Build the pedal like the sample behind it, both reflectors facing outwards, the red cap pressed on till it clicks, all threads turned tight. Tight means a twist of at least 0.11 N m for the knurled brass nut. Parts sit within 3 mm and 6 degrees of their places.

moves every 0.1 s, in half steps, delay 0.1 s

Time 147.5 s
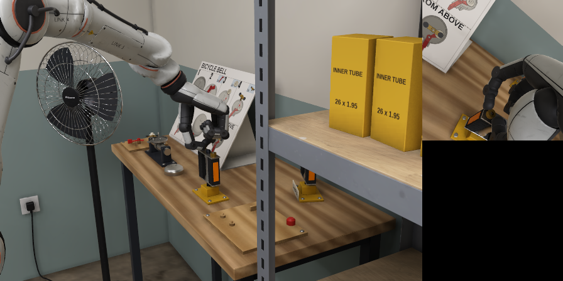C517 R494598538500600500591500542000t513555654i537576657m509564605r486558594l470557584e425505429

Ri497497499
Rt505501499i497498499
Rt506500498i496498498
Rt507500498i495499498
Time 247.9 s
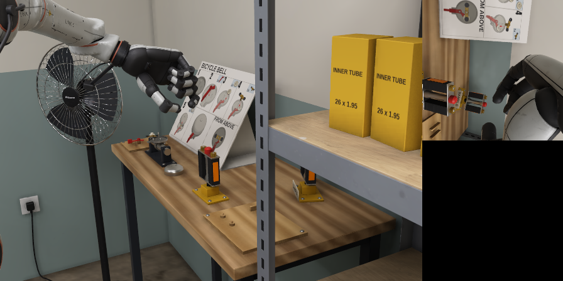C517 R484567530561564453559502580024t523535656i524599657m509562605r486557593l470555584e414505431

R490488500
R499496498500500500500
hold
hold
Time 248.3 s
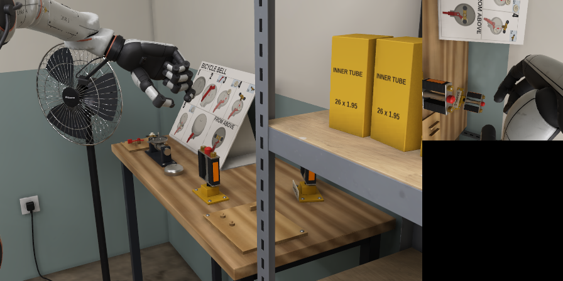C517 R482565531561564453560503580027t523533654i523601656m509562605r486557593l470555584e413504431

hold
hold
hold
hold
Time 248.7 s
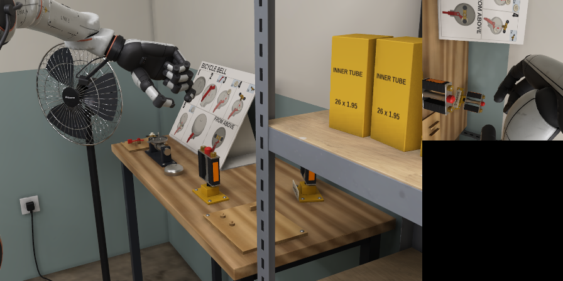C517 R482565531561564453560503580027t523533654i523601656m509562605r486557593l470555584e413504431

hold
hold
hold
